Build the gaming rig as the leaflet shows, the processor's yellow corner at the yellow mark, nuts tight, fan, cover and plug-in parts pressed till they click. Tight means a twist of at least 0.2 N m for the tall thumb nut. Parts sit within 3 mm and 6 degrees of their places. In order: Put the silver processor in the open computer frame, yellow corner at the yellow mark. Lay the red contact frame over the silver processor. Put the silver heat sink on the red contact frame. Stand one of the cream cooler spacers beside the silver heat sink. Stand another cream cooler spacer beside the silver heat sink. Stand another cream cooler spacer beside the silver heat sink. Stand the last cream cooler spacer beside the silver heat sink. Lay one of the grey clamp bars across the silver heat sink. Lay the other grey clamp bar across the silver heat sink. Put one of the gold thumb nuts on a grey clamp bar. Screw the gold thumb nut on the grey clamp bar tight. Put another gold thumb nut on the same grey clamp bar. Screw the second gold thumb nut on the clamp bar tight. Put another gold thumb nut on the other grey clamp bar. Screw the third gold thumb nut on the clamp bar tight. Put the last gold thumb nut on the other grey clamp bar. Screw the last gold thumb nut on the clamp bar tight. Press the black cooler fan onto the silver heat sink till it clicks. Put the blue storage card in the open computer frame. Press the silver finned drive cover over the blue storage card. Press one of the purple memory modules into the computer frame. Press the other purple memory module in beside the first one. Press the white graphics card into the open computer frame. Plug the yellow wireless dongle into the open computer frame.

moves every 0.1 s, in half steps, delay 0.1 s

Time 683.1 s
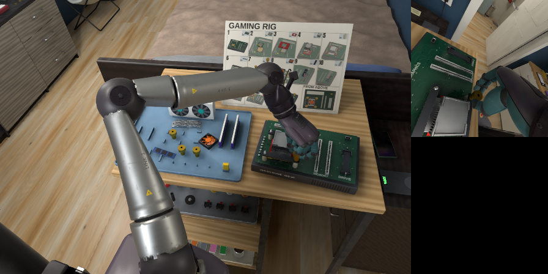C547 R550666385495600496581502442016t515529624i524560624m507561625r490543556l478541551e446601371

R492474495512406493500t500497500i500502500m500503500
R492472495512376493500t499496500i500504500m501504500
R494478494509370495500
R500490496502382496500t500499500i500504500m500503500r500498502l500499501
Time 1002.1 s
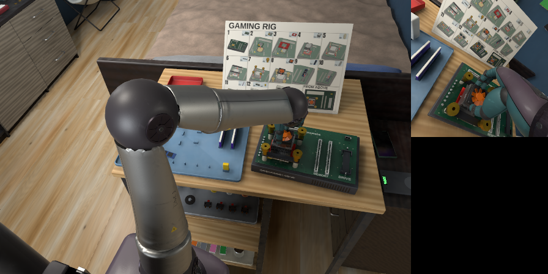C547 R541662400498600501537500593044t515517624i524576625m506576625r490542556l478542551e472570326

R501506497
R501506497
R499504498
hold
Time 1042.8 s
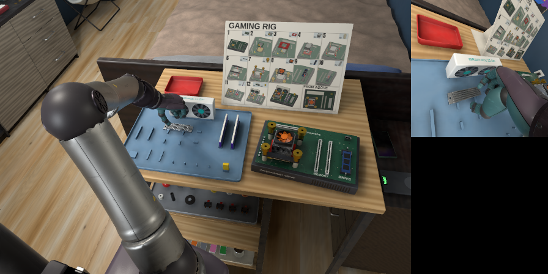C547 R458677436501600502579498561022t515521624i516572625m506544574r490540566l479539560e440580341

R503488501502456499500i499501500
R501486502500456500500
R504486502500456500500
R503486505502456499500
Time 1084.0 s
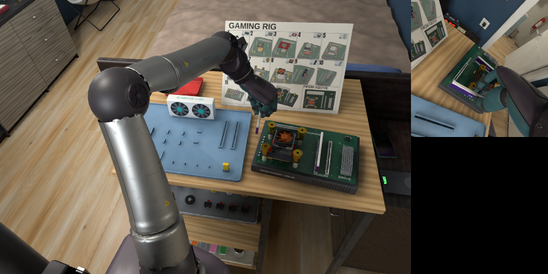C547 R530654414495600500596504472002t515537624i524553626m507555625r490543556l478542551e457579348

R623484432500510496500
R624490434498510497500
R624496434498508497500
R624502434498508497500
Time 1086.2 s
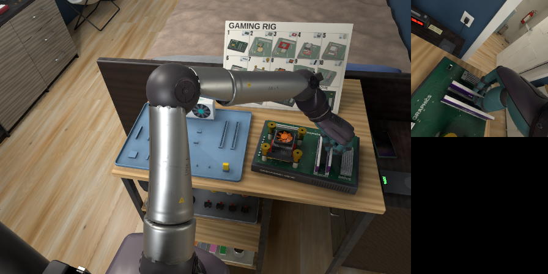C547 R576671390500600497592499460002t515537624i524553626m507555625r490543556l478542551e477587360

hold
R499504498
hold
hold
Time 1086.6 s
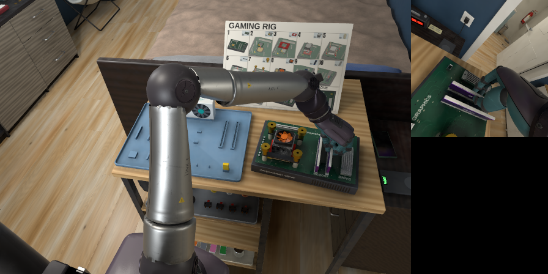C547 R576672390500600497592499460002t515537624i524553626m507555625r490543556l478542551e477587360

Rt503515495i497491496
Rt504526489i496486493m498488493r500499501l501499501
R500504500t507539478i494479489m498481489
R500506500t508542475i495477488m498480487
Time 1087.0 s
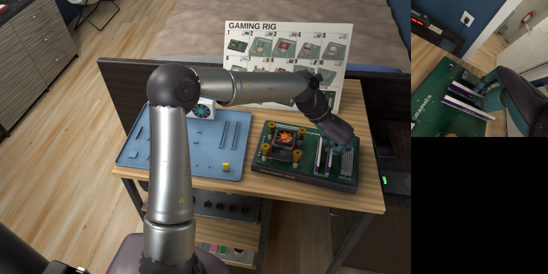C547 R576672390500600497592499460002t515537624i523553625m506554625r490543556l478542551e477587360

R500510500i494477488m499479487
R499514498r499501499l500501499
R499520498
R497524499i494476487
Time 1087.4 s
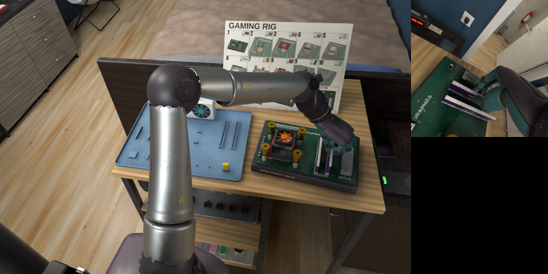C547 R576672391500600497592499460000t515538624i524553625m507554625r490543557l479541551e478587361

R496528498
R496528498
Rt507542474i495477488
R499524498
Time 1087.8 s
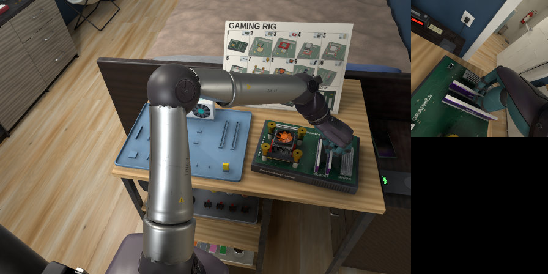C547 R576673390501600498592498460000t514538623i523553625m507554625r489543556l478542551e478588361

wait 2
R498516497t506536480i496480490m498483490
R498506497t505531485i497483492m498485492
R498498497t505528487i497485493m499487493
R498492497t504525489i498486494m498488494
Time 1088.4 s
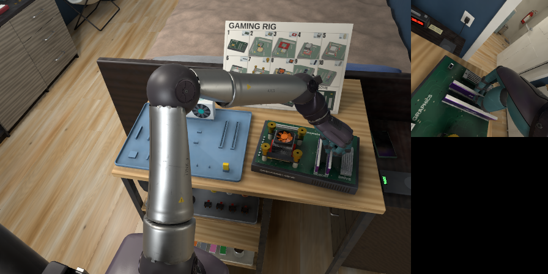C547 R576673391501600498592498460001t514538623i520554625m508554625r489543556l478542551e478588361

Rt504524490i500487494m496489494
R499492498t503522491i499487495
Rt503521491i499488495m499489494
Rt503521492
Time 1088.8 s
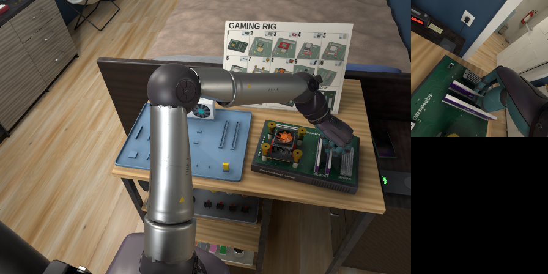C547 R576673391500600497592499460002t514538624i523554626m506555625r489543556l478542551e477587361

Rt502520492i498489495m499490495
hold
Rt501510497i499495498m499495498
Rt501500500i499500500m501500500
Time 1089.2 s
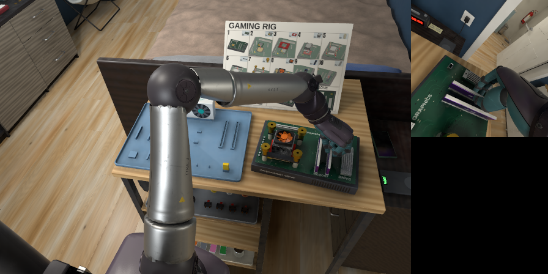C547 R576673390500600497592499460002t515538624i524554625m506555625r489543556l478542551e477587361

R499492498t500498500i500502500m501502500
R499494498t500497499i500504500m501504499
Rt500496500i500507500m501506500r500499502l500499501
Rm500504500r500500504l501497503
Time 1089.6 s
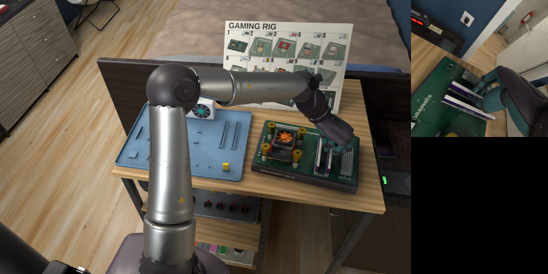C547 R576672390500600497592499460008t515535624i524557626m507558625r489543556l478542551e477587360

Rt500499500i500503500r500499504l500499504
Rm499500500r501497504l501498504
R501492497r501498504l500499505
R501478497r500499505l501499504
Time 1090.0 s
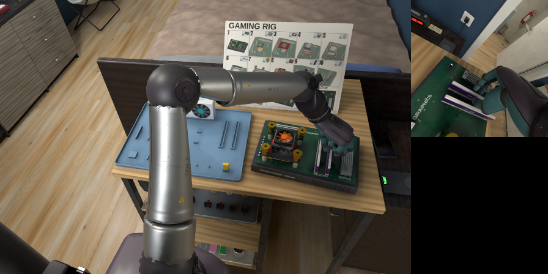C547 R576672391500600497592499460013t515533624i524561626m507561625r490541561l478540555e477587360

R501472497
R499478498l500500502
Rr500500501l500500501
hold
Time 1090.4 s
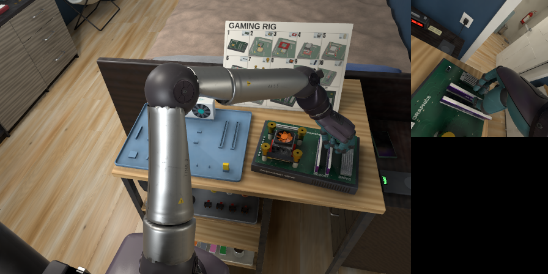C547 R576669390500600497592499460013t515533624i524561626m506561625r490540565l478539559e477586359

hold
R492482502500496500500t500493501i500506500m500506500
R478466511500490500500t500484501i500515500m500515500
R449450528500476500500
R419448547501462502500
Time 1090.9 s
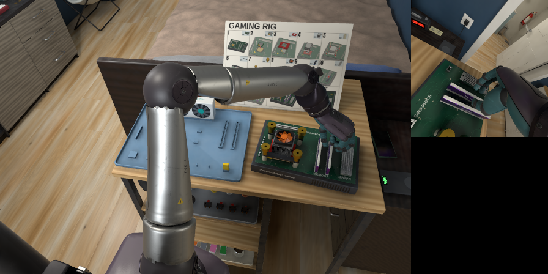C547 R575666391500600497592499462026t515527625i524567626m507567625r490540566l478539559e476585358

R391452564501448502500
R374460574501440502500
R364470580500436500500
R362476584500434500500
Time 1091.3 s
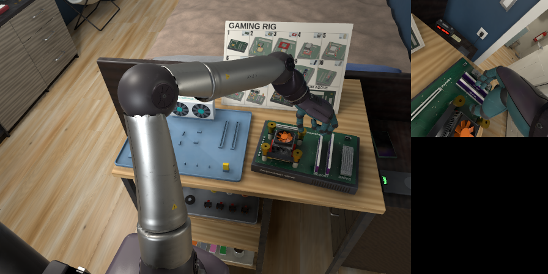C547 R559658401500600498599499487044t515517625i524576626m507576625r490540566l478539559e468578347

R359482584501432502500
R359486584501432502500
R359492584501432502500
R359494584503432501500
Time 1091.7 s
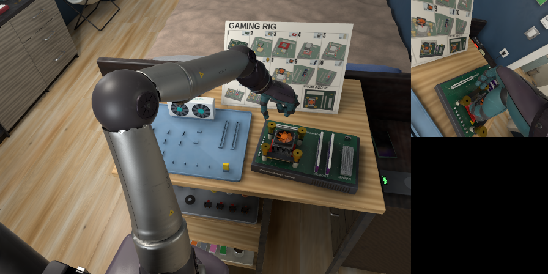C547 R535655415501600498597500526044t515517625i524576626m507576625r490540566l478539559e463573337

R360498585504432502500
R361500583502432503500
R361506583501432502500
R361510583501432502500
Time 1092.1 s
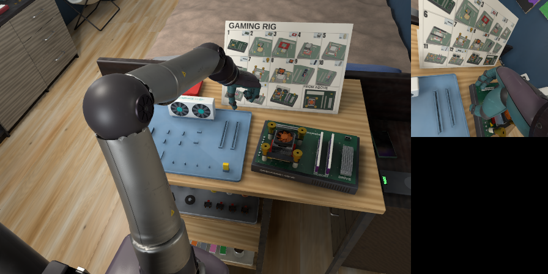C547 R512655430501600499579500561044t515517625i524576626m506576625r490540566l478539559e462572333

R361516583501432502500
R362520582502434503500
R374528577502438503500
R387538569502446503500
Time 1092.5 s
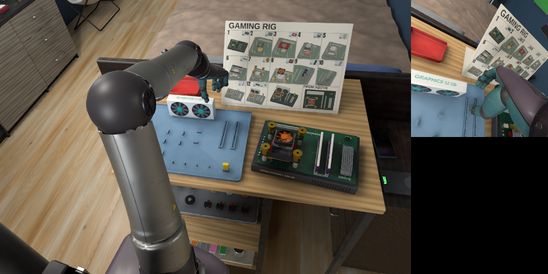C547 R488657444501600499549500587044t515517625i524576626m506576625r490540566l478539559e462573338

R416544551501458502500
R444544532501472502500
R473530514
hold
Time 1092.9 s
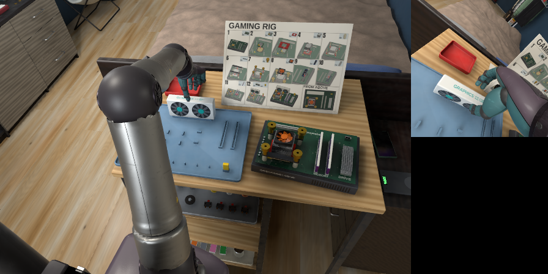C547 R472664454501600499524501597044t515517625i524576626m506576625r490540566l478539559e463577346

hold
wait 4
R503498498
hold
hold
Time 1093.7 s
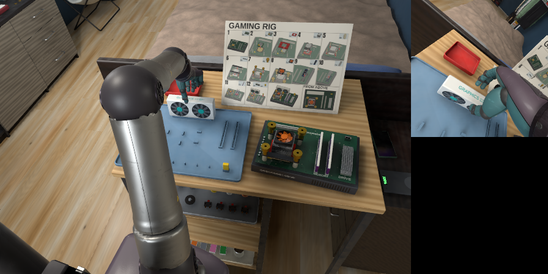C547 R470666455500600500522500598044t515517625i524576626m506576625r490540566l478539559e463578347

hold
R499514498
R499528498
R499538498
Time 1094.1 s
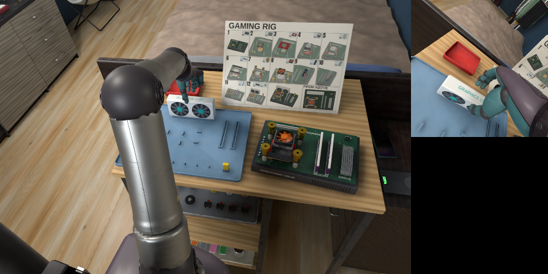C547 R470667455500600500522500598044t515517625i524576626m506576625r490540566l478539559e463578347

R499534498
R499522498
hold
R501502497
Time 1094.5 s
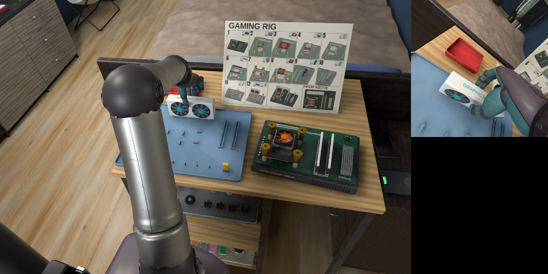C547 R470673455500600500522500598044t515517625i524576626m506576625r490540566l478539559e462579349

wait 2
Rt500507500i500494500m500495500
hold
Rt500507500i500494500m500495500
Rt500506500i500494500m500495500
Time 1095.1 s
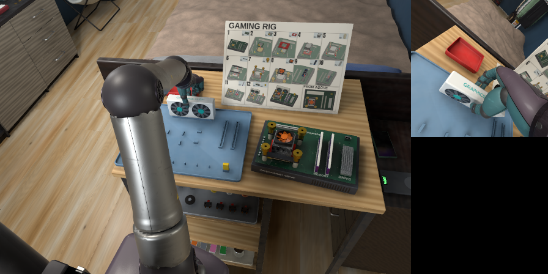C547 R470673455500600500522500598035t515522625i524572626m506572625r490540566l478539559e462579350

Rt500501500i500499500m500495500
Rt501509498i500495499m500496499
Rt503527491i498486496m499489495r500500498l501501498
Rt505542481i497478492m499481491r500500497
R501496497t506545477i497476491m499478490l501500497
